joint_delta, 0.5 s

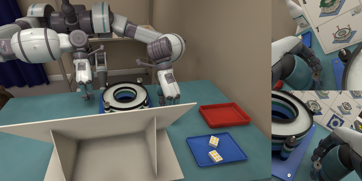R joints 125 17 -90 122 -126 97 -80, 601 147 34, 0 1 -100, 100 4 0, 17, tips 22 41 152, 34 78 154, 9 78 154. L joints 71 69 -25 112 51 -83 48, 727 486 27, 0 0 -100, -94 -34 0, 16, tips 22 -41 152, 34 -78 154, 9 -77 154. Torso joints 306. Base. Camera 1206 333 482, -81 5 -59, 7 100 -2

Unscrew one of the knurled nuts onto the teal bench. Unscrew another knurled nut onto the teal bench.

R486487484491487521541501t500499500i500501500m500501500 L482503498501493524495501t499500500i500499500m500499500 B500500500
